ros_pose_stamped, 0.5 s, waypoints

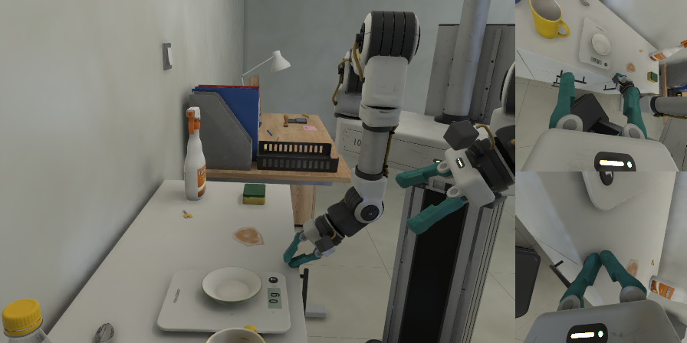R 348 -127 17, 51 -51 -70, 50 -49 72, 0. L 421 143 260, 32 -73 -61, -70 -62 37, 72. Camera 919 363 464, -65 -69 -32, -73 68 3
right_pose: {position: {x: 0.3477, y: -0.1272, z: 0.0171}, orientation: {x: 0.851, y: 0.354, z: 0.147, w: 0.360}}
right_gripper: {position: 0.0000}
left_pose: {position: {x: 0.4212, y: 0.1425, z: 0.2597}, orientation: {x: 0.847, y: -0.295, z: 0.303, w: 0.323}}
left_gripper: {position: 0.0720}

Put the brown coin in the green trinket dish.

right_pose: {position: {x: 0.3400, y: -0.1197, z: 0.0209}, orientation: {x: 0.847, y: 0.356, z: 0.152, w: 0.365}}
right_gripper: {position: 0.0001}
left_pose: {position: {x: 0.4212, y: 0.1426, z: 0.2598}, orientation: {x: 0.846, y: -0.296, z: 0.304, w: 0.322}}
